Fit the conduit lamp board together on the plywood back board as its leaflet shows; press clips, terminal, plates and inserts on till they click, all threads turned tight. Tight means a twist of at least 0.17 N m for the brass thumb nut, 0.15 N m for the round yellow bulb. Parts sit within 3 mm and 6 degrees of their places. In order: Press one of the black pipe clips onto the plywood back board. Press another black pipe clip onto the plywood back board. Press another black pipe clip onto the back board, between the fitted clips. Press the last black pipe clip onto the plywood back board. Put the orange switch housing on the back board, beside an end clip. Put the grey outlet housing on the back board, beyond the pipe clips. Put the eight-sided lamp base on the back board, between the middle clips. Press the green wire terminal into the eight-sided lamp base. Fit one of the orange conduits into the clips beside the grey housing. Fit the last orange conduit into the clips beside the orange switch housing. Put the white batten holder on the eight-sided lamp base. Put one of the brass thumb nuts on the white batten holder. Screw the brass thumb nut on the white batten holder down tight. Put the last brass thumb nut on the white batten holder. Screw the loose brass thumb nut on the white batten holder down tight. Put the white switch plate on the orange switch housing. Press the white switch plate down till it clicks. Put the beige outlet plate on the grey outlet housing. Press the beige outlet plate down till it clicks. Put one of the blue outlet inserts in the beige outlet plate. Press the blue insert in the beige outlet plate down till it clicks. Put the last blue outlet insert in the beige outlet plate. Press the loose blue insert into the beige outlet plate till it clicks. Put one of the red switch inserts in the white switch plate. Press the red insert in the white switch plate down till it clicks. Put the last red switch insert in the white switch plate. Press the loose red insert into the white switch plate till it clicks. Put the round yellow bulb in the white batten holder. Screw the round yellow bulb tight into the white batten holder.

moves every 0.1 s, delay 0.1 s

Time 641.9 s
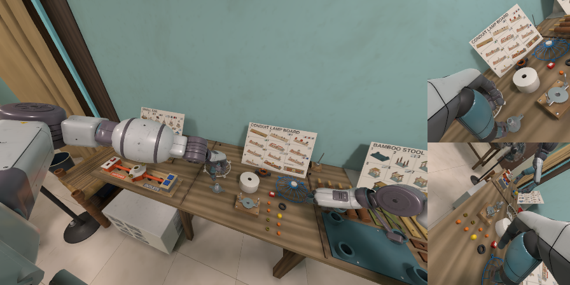C537 R613643330512594532408498539027t521525654i522591655m509555592e666565203 L510638371500600499446499416037t521471653i534413655m509413654e384552343

R533487461488501505500 L552503501501496499500e552507528
R533487460487501505500 L552504501500496500500e554508525
R533487461487502505500 L553504500500496500500e555508522
R533487462488502504500 L553503501501496500500e555508519
R530489463488501504500 L552505500501496500500e555509516
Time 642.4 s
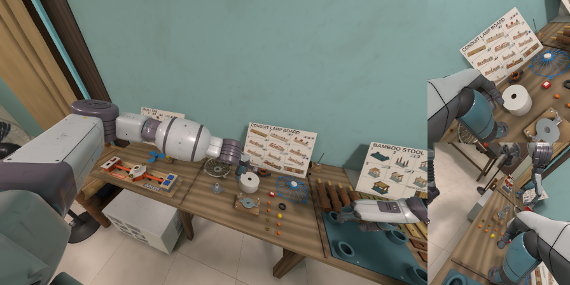C537 R630636308504599511409499541027t521525654i522591655m509555592e666556188 L539640372500600499453499412037t521471653i534413655m509413654e414556356

R525490471490501503500 L551504500501496500500e554508512
R518493479493501502500 L551505501501496500500e554508509
R510497489495500501500 L550511501500496499500e553512505
L547519501500496499500e551517502
R500500500499500500500 L541528501501496500500e546521499
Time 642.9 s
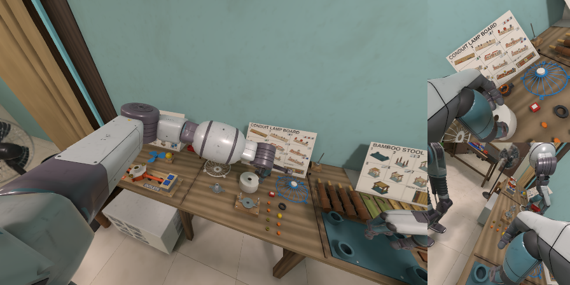C537 R638633298500600500409500542027t521525654i522591655m509555592e665553183 L567646372500600499460499408037t521471653i534413655m509413654e444561360

L532538500501496500500e539526496
L521545500501496499500e528529494
R500499500 L511545501501496499500e519528493
L504539500e511524493
L500528500501499499500e504517495
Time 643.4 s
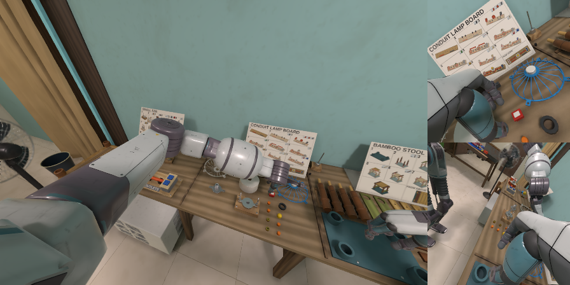C537 R638633298500600500409500542027t521525654i522591655m509555592e665553183 L578667372500600499466499406037t521470653i534413655m509413654e459575357

L498515501
L498506500
hold
hold
L508507500500501500500
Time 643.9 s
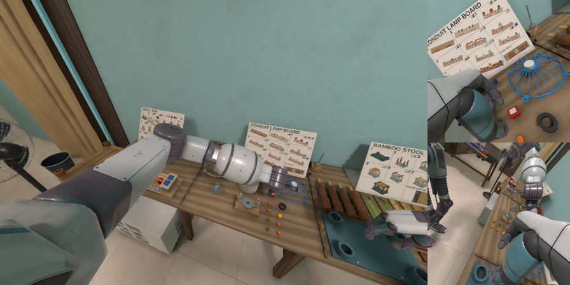C537 R638633298500600500409500542027t521525654i522591655m509555592e665553183 L578671372500600500466500406037t521470653i534413655m509413654e459578357

L516512500500502500500
L516515500
L512515500500501500500
L506515500500501500500e508506496
L502514500e505505497
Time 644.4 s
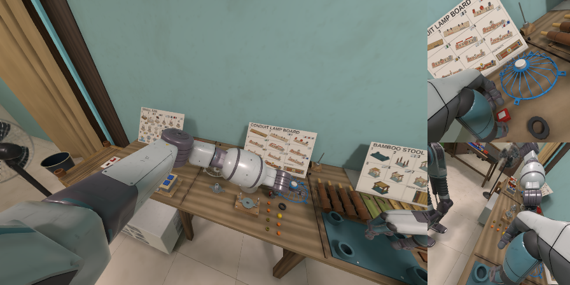C537 R638633298500600500409500542027t521525654i522591655m509555592e665553183 L584678372500600500464500407037t521470653i534413655m509413654e465582355

L500508500
L499504499
hold
hold
Lt500497500i500502500m500502500
